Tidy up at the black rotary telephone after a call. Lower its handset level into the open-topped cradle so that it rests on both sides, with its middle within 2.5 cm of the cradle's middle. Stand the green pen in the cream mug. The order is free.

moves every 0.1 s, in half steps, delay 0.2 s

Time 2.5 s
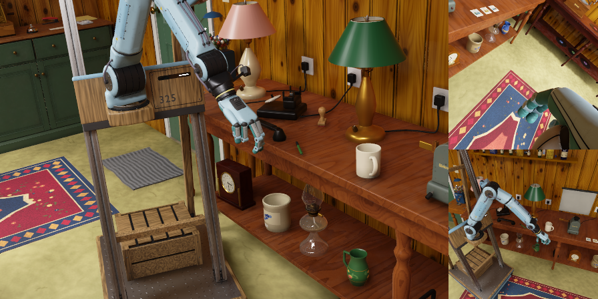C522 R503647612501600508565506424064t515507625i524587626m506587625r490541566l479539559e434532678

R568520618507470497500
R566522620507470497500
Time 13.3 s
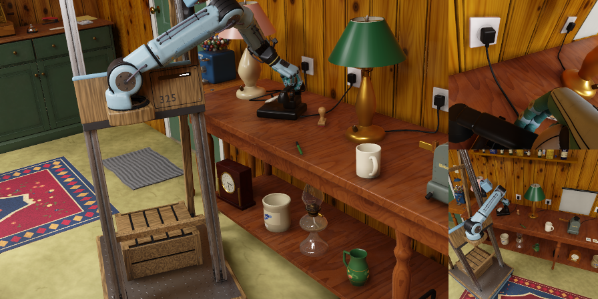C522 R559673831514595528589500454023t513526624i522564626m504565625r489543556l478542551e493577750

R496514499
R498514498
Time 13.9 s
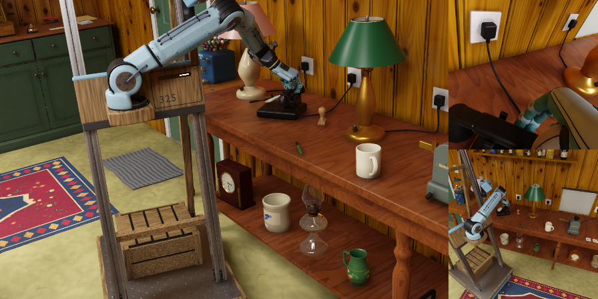C522 R559677831514595528589500454023t513526624i522564626m504565625r489543556l478542551e494579751

R498514498
R498512498
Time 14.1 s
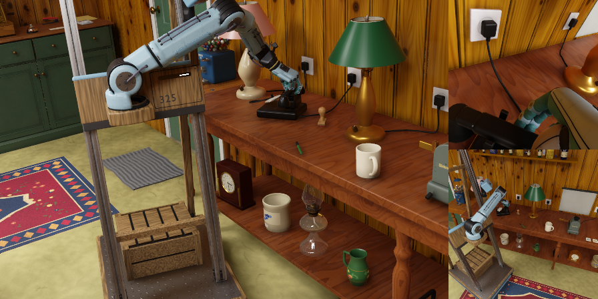C522 R559678831514595528589500454023t513526624i522564626m504565625r489543556l478542551e494579751

R498512498
R498498498
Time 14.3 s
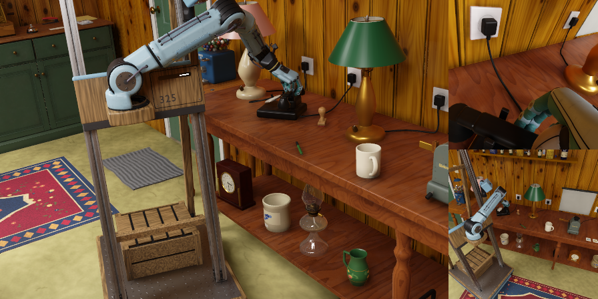C522 R559679831514595528589500454023t513526624i522564626m504565625r489543556l478542551e494580752

hold
hold
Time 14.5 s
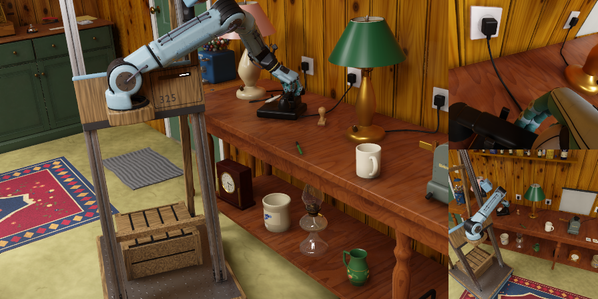C522 R559680831515595528589500454023t513526624i522564626m504565625r489543556l478542551e494581752

hold
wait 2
R498502498t505534487i499481493m501484493
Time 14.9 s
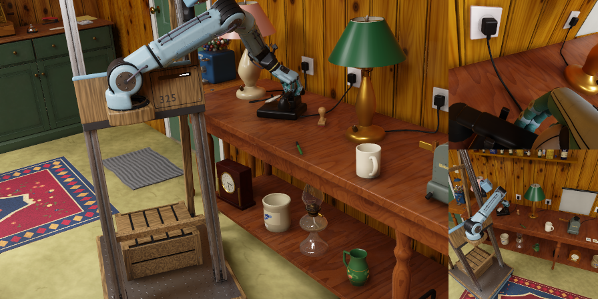C522 R559679831514595528589500454023t513526624i522564626m504565625r489543556l478542551e494580752

Rt502515497i500492498m501493498
Rt500499500i499500500m499500500
Ri499501500m499500500
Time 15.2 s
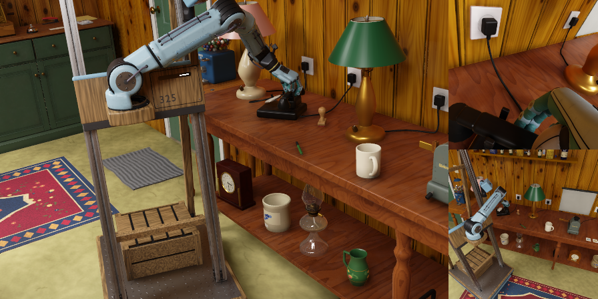C522 R559679831514595528589500454024t513526624i522564626m505565625r489543556l478542551e494580752

Ri499501500m499501500
Rt500500499i500501500
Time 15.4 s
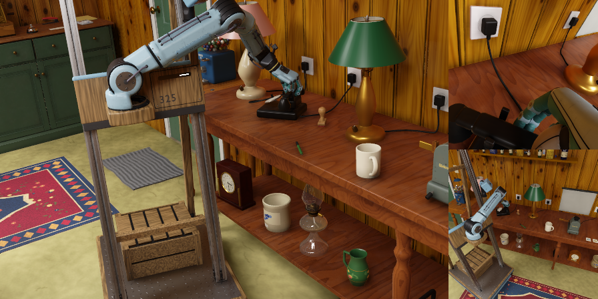C522 R559679831514595528589500454027t513523625i522565626m504566626r489543556l478542551e494580752

Rt500499500i500502500m500502500
Rt501496499i500507499m500506499r500499502l500499501
Rt502494500i501508499m501509499l501498503
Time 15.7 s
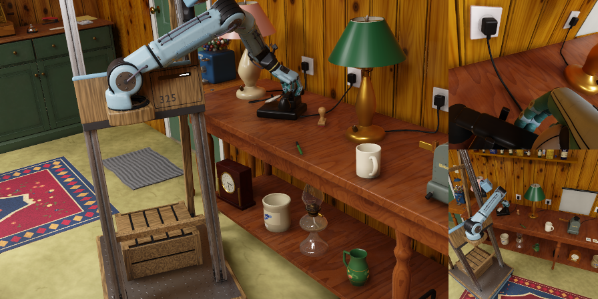C522 R558679831514595528589500454029t513523624i522566626m504567626r489543556l478542551e494580752

Rt502496500m502506500r500498506l500499503
Rt501499500i502503500r500499504l501499505
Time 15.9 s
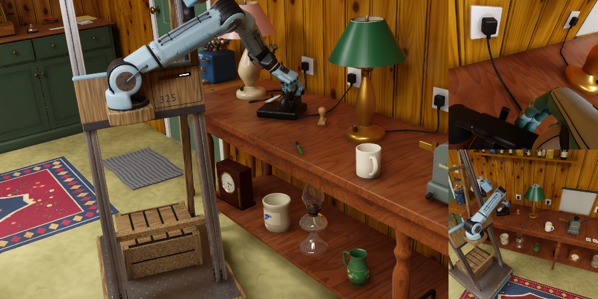C522 R558680831514595528589500454037t514520624i522572625m504572625r490542558l478541552e494580752

R500494498
R501486496t500501500r500500502l501499504
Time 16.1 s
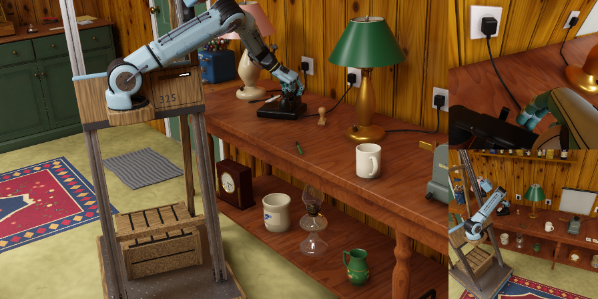C522 R558680831514595528589500454042t514518624i523574625m506575625r490540561l478540555e494580752

R499470496r500500502
R499456496r500500502
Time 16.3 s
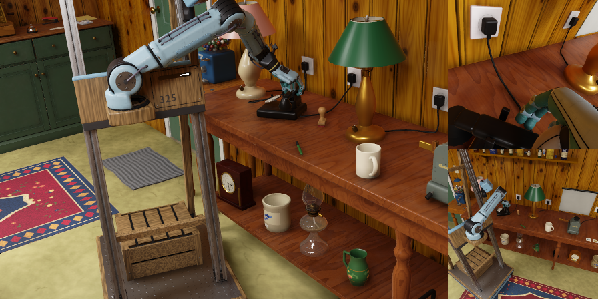C522 R559679831514595528589500454041t515518624i524574625m506575625r490541562l479540557e494580752

R496442487r500500502l500500501
R496432477r500500502
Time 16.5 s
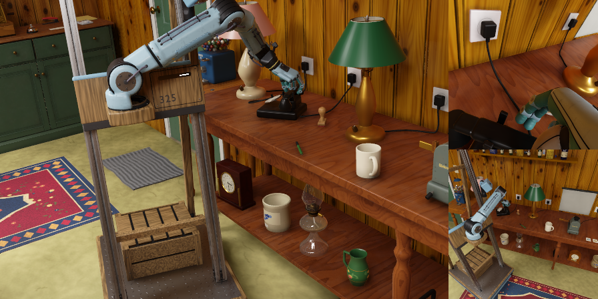C522 R559675831514595528589500454041t515519624i524574625m506575625r490540564l479539559e493578751

R495438471
R497454471
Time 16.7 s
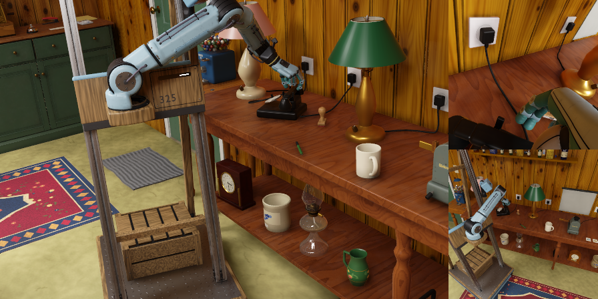C522 R559669829515595528589500454041t515519624i524574625m506575625r490540565l478539559e492574749

R497476481
R498488489
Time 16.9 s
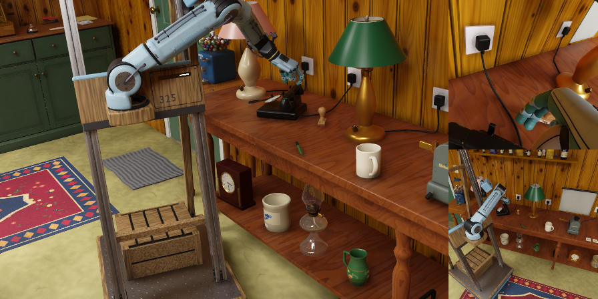C522 R558665827515595528589500454041t515519624i524574625m506575625r490540566l478539559e491570746

hold
hold
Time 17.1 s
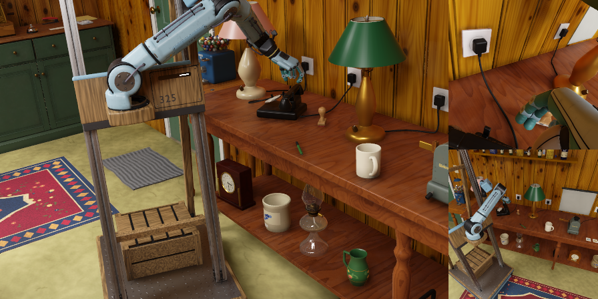C522 R558663826514595528589500454041t515519624i524574625m506575625r490540566l478539559e491570745

hold
Ri500501500
Rt500495502i499507502m500492496
Rt500484502i496518502m499478482
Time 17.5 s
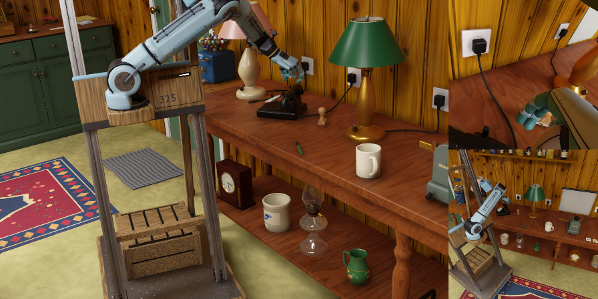C522 R558663826514595528589500454041t515519624i524574625m506575625r490540566l478539559e490569745

Rt501475500i494523500m499470462
Rt500476498i494523497m500480461
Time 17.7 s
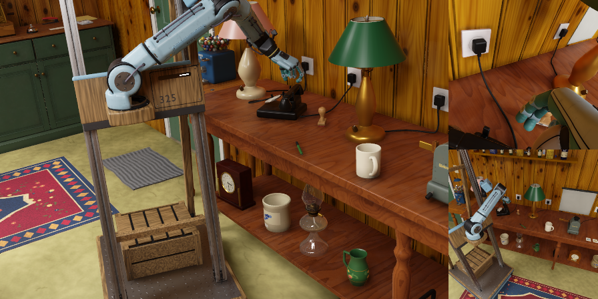C522 R558663826514595528589500454044t514516625i523579627m506570623r490540566l478539559e490569745

Rt500484497i495514497m501492470
Rt500492498m501498488
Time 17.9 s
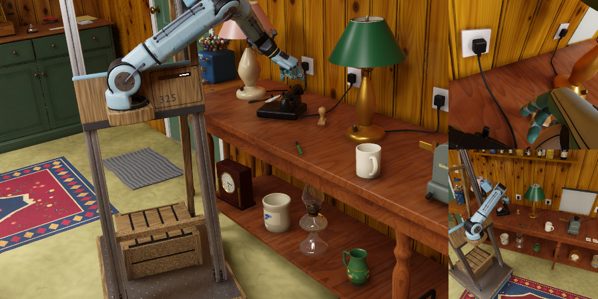C522 R558663826514595528589500454057t515499626i519596627m505547597r490540566l478539559e490569745

Rm501499494
Rm500500497
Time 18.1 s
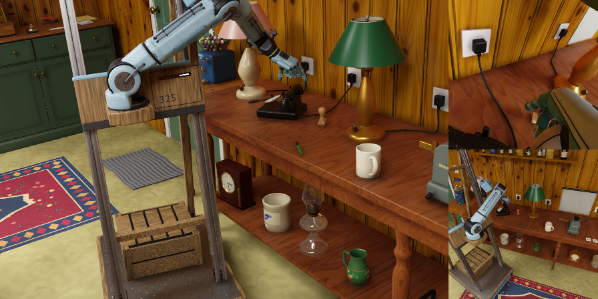C522 R558663826514595528589500454070t515489623i516605624m506544579r490540566l478539559e490569745

R499502494t500503501i500498501
R498506479500498500500t500506501i500494501
R496512457498494502500t500509501i500491501
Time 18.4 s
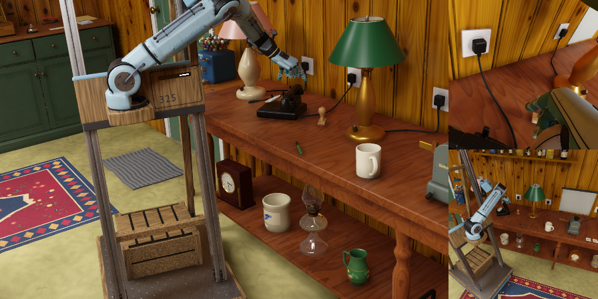C522 R558663826514595528589500454071t515488623i515604624m506543576r490540566l478539559e490569745

R495518428494490501500t500510500i500490500
R493524403491486503500t500510500i500490497
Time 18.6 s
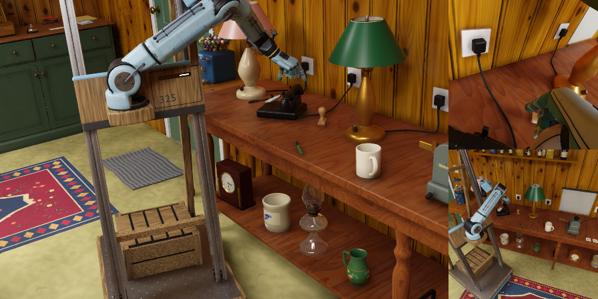C522 R558664824514595528589500455064t515492624i515599625m506544575r490540566l478539559e490568743

R492530385489484502500t500509496i500490491
R492534377489484502500t500510490i500491487
